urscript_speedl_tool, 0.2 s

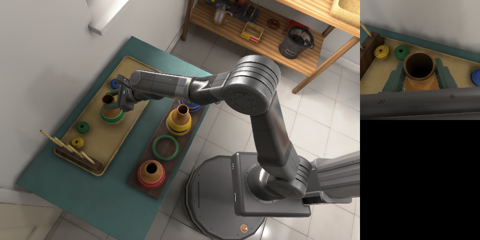R -179 820 412, -79 61 3, 4 0 100, 46. Base. Camera 991, 12 91 39, 99 -13 0

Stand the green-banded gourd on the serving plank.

speedl(in_tool([-0.021, -0.058, -0.123, -0.02, -0.01, 0.01]), a=5)
rq_move(171)
set_base([0.000, 0.000, 0.00])
